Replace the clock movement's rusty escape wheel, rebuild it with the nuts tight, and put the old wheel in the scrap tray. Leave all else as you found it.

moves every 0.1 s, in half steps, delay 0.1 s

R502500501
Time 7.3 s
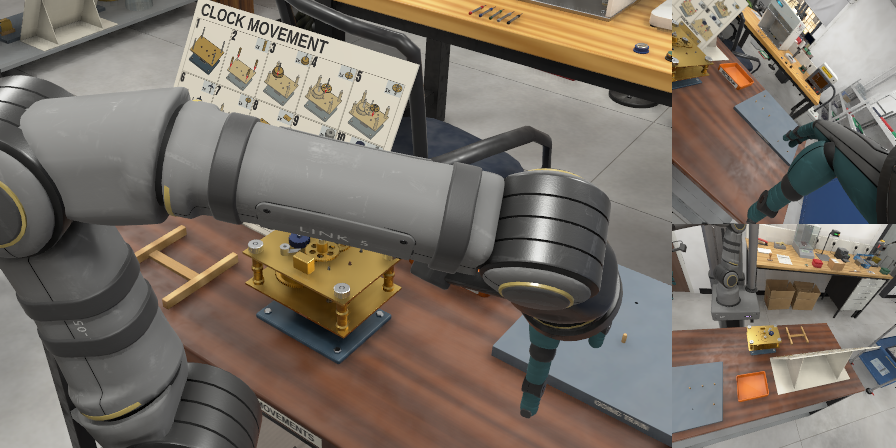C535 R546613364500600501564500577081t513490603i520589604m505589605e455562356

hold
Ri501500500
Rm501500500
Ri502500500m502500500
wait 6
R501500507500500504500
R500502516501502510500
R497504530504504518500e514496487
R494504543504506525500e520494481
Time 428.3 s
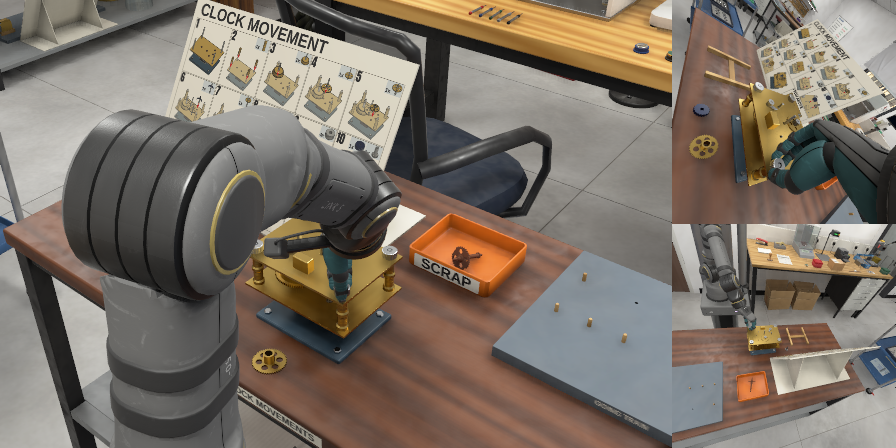C535 R504646429500600499511501599010t512529604i520550606m505553605e480559340

R502500499502564499500
R501500497499568498500
R501498497499574498500
R502498499499580498500
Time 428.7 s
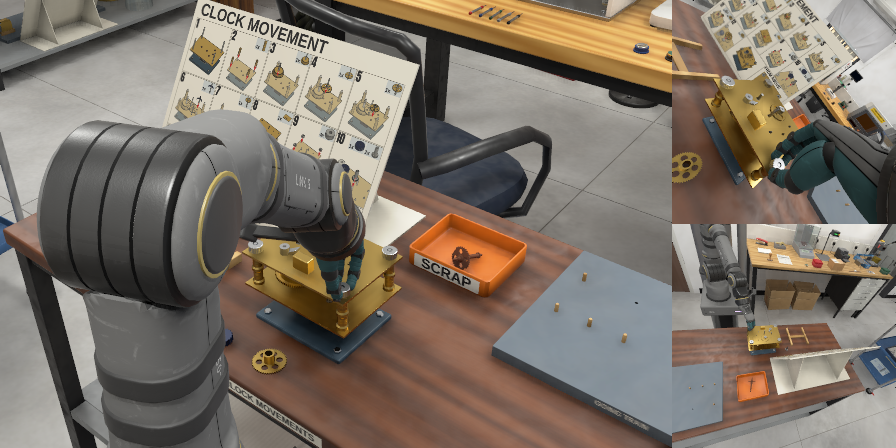C535 R504646430499600500544501590010t512528604i521549605m506553605e477559339

R504498499501590497500
R504498499499608498500
R504498499499624498500
R504498499499634496500
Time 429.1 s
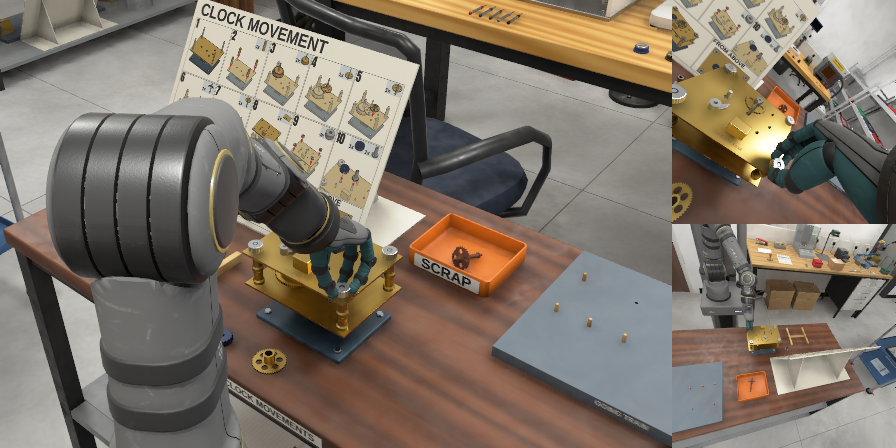C535 R504646430498600500582501557010t513528604i521550605m506552605e478559344

R502498499499636496500
R502498499499636498500
R501498497499636498500
R501498497499636498500
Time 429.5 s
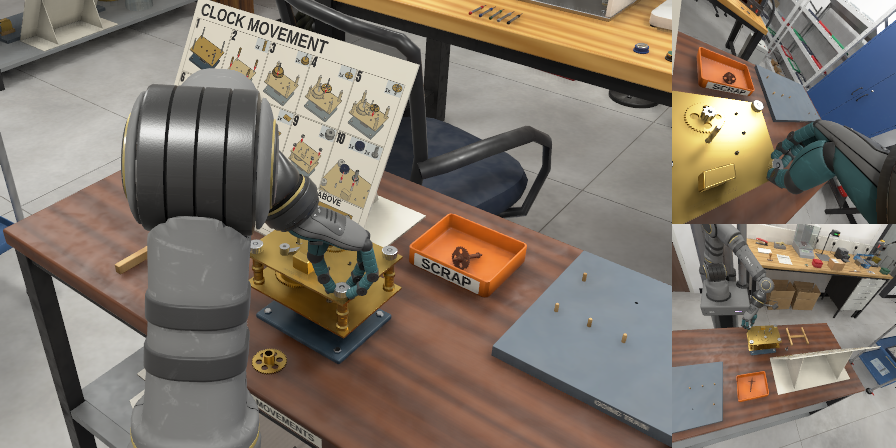C535 R504646430499600500598501481010t513528604i521549605m505551605e483564361

R501498497499616498500
R501498497500574500500
Rt501506498i498496499m500496498
Rt500501500i500499500m500499500
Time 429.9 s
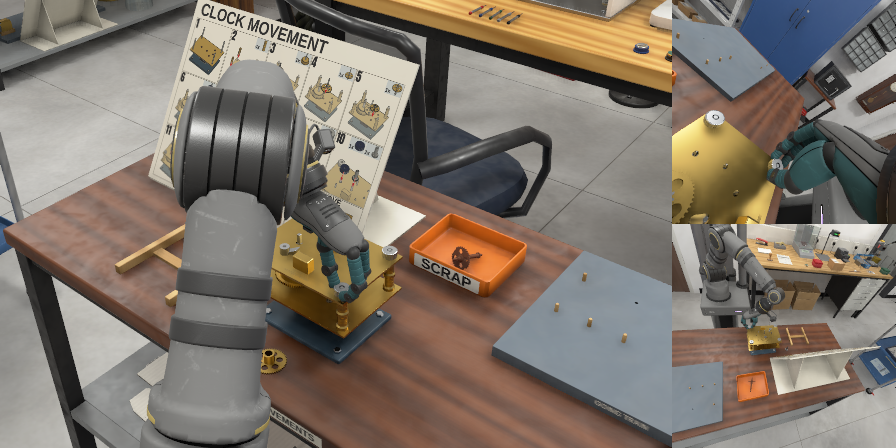C535 R504646430500600500564500423010t513527604i521549605m505550605e487571374

R501498497500480500500t500499500i500501500m500501500
R501498497500436500500t500499500i500502500m500502500
R501498497500396500500t500498500i500502500m500503500
R501498497500374500500t500498500i500503500m500503500
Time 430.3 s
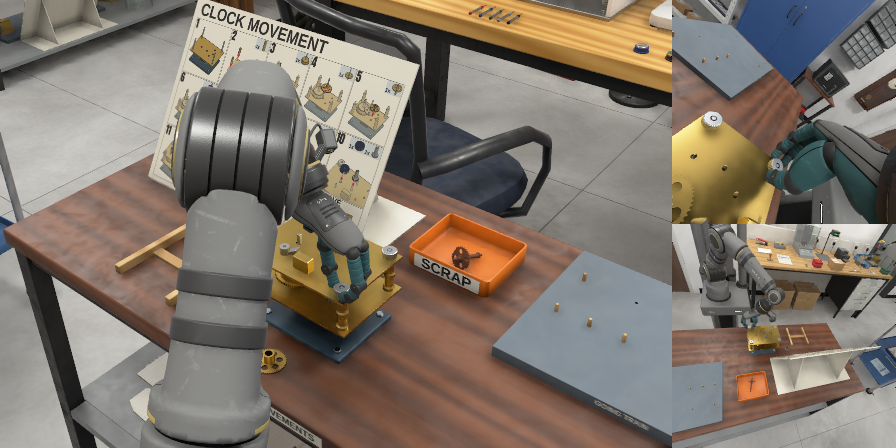C535 R504646430500600500575500434014t514525604i521551606m505552605e485568370

R500498500500366500500t500497500i500503500m500503500
R500500500500364500500
R501500497499362498500t500499500i500504500
R501500496500362500500i499503500m500501500
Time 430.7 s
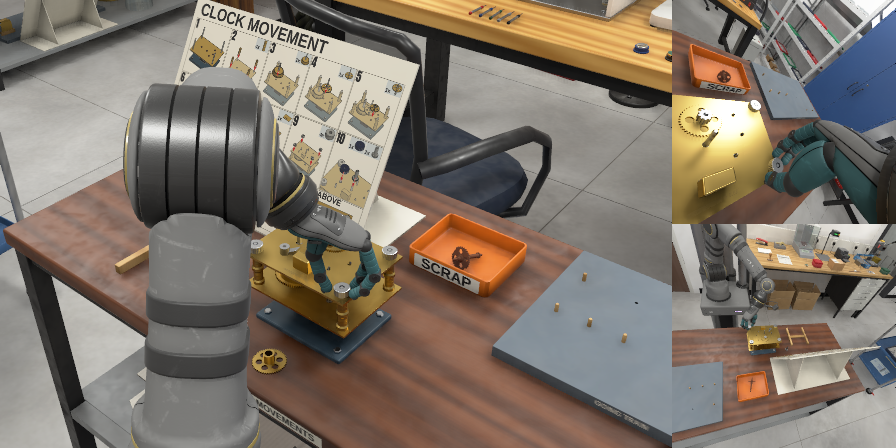C535 R504646430499600500600501496020t513522604i521554606m505555605e482563358

R501498496500372500500t499500500
R501498497500388500500m500501500
R502498499500404500500
R503498501501416502500
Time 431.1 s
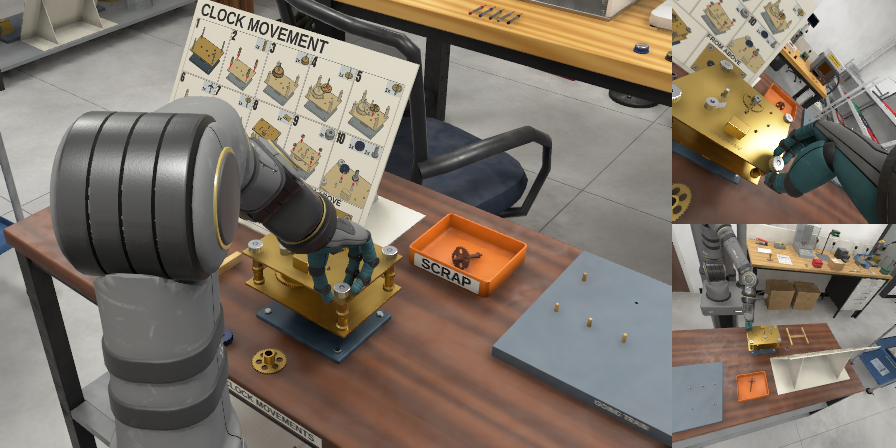C535 R504646429500600499575501566022t513522604i520557606m505556605e477559343

R503498501503424501500
R504498501502430499500
R504498501502432499500
R504500501500432500500
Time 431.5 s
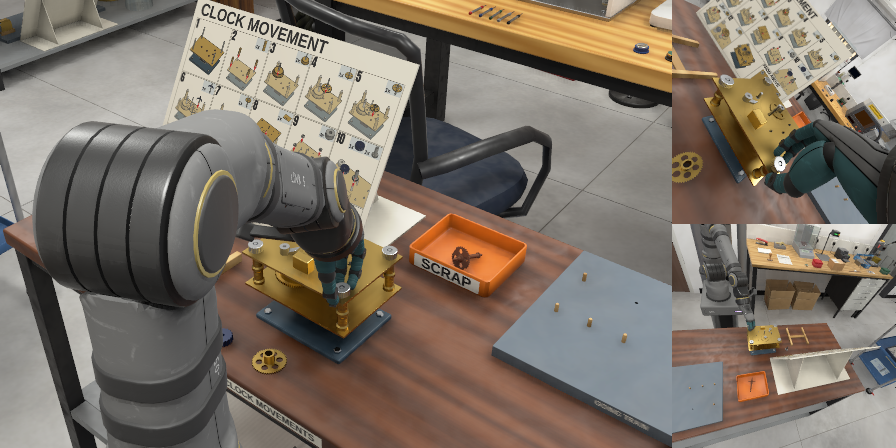C535 R504646429499600499537501593022t513522604i520557606m505557605e478559339

R503500501500426500500
R501498502502416499500
R501496502503406501500
R501496504503390501500
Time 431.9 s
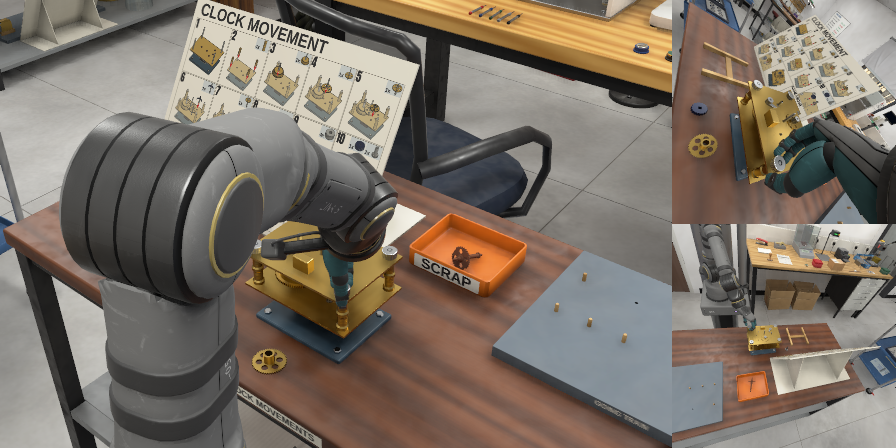C535 R504646429500600498496502600022t513522604i520557606m505557605e481559342

R503498503503378501500
R503500501501368502500
R502500499501364502500
R502500499501362502500
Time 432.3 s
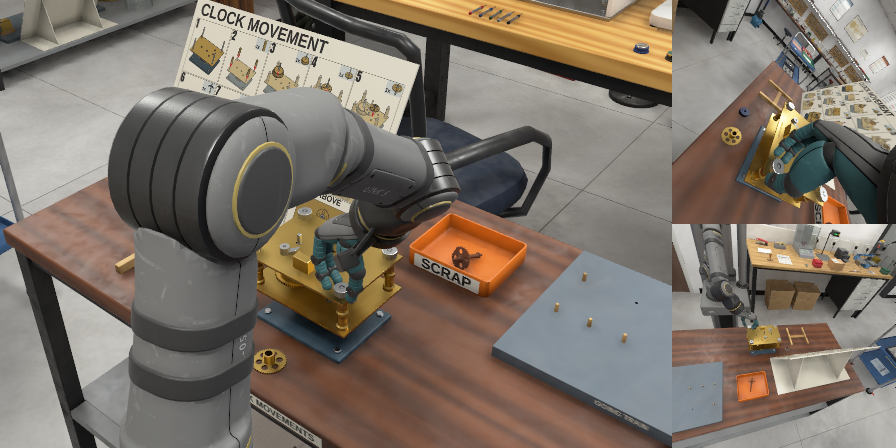C535 R504646429501600500434501575022t513522604i520557606m505557605e484562355

R504500499498362501500e527552598
R502502499498364501500
R502500499498372501500t500503500i500496500m500498500
R502500499499410503500t500505500i500494500m500495500
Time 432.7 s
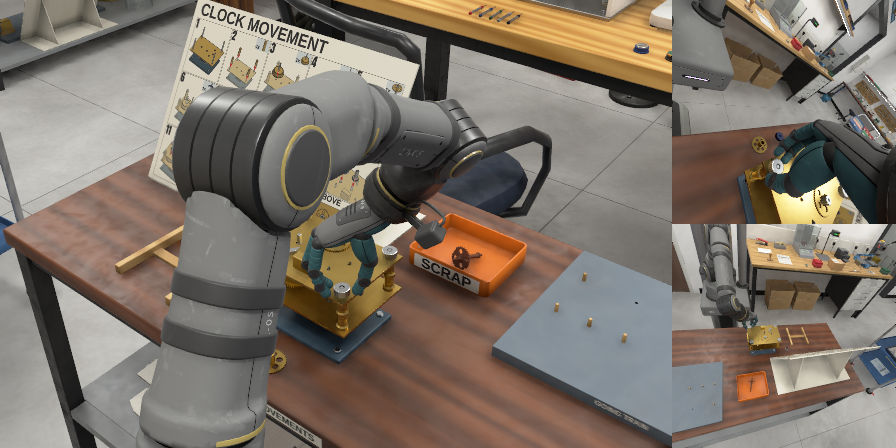C535 R504646430501600500400501504022t513522604i520557606m505557605e489570371

R502500499498452501500i500494500
Rt500502500i500493499m500495500
R499500498500496500500t500499500i500493500m500495500
Rt500501500i499498500m500499500
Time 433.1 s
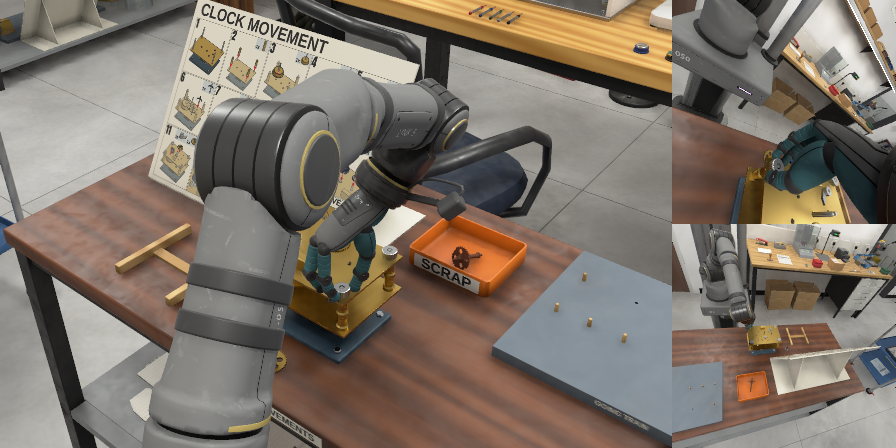C535 R504646430500600500406500465014t513525605i521551606m505552605e491574377

Rt501508498i499498499m500499499
Rt501514496i498496498m500497498
Rt501516495i499494497m500495497
Rt501514496
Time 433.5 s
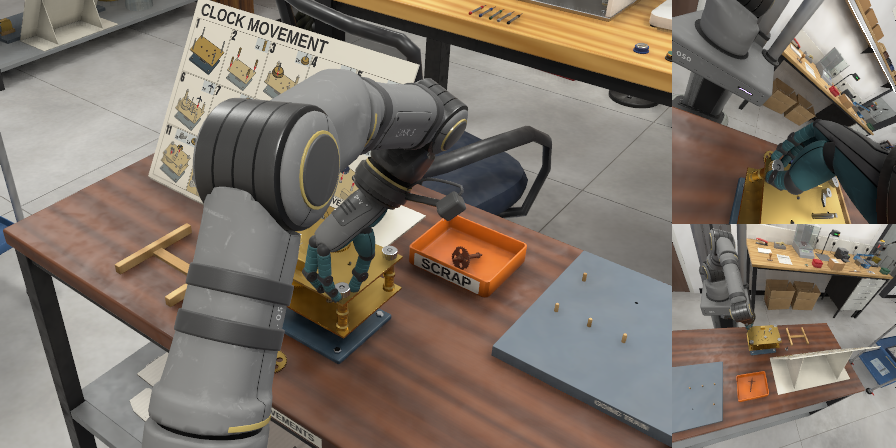C535 R504646429500600500406500465012t513526604i520549606m505551605e491574377

R500498500500508500500i499493498m499494498
R500498500500544500500t500514496
R500498500500588500500
R500498500500620500500
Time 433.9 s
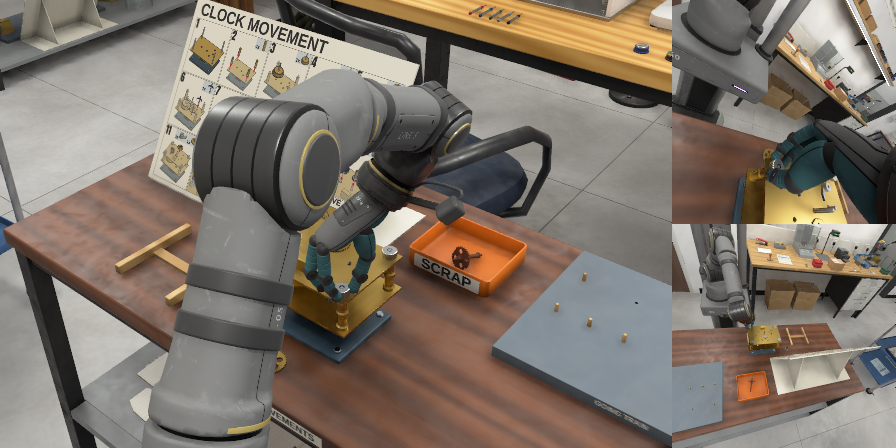C535 R504646429500600500403500477010t513527604i521548606m505551605e491574376

R500498500500632500500t500509497i498496498m500496498
R500498500502636499500t500510497i498495498m500495498
R500498500502636499500t500512497
R502498499502636499500t501514496i499494498m500494498
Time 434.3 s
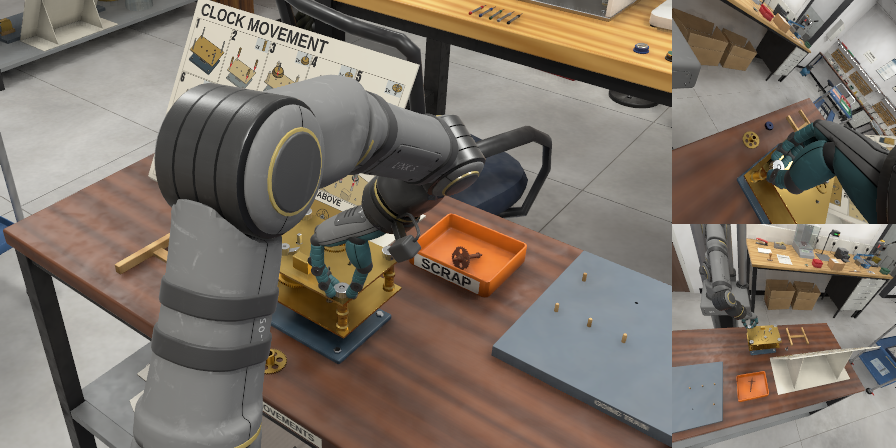C535 R504646429501600500414501551011t513526604i520549605m505551605e488566364

R502500499500634500500
R504500499500622500500m500493497
R504500499500610500500
R504500499502596499500
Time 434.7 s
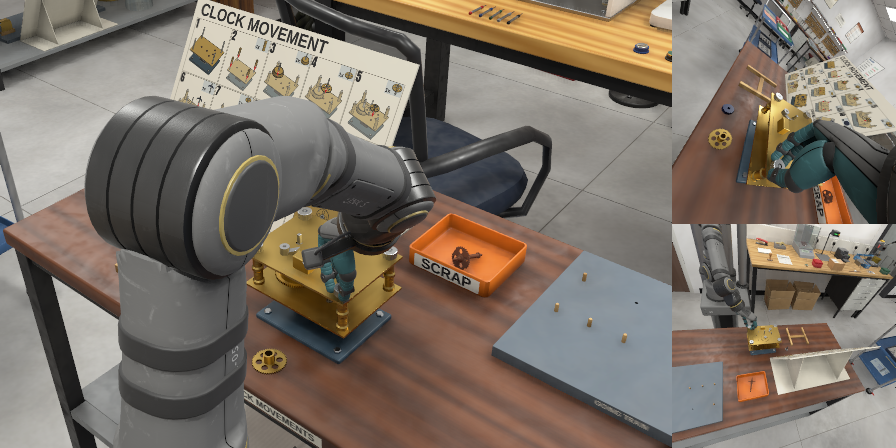C535 R504646429500600499474501596010t513528604i521548605m505552606e482560347

R504500499502584499500
R504498499502574499500t501510497m500490496
R504498499502566499500
R504500499499566498500
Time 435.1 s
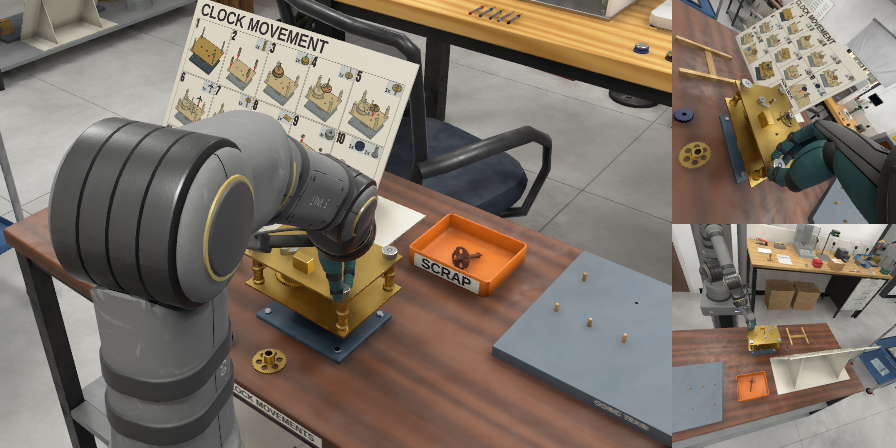C535 R504646429499600500523501597009t513529604i521549606m506553606e479559339

R504500499499570498500
R504500499499576498500i498493497m499491496
R506498498499580498500
R506498498499594498500
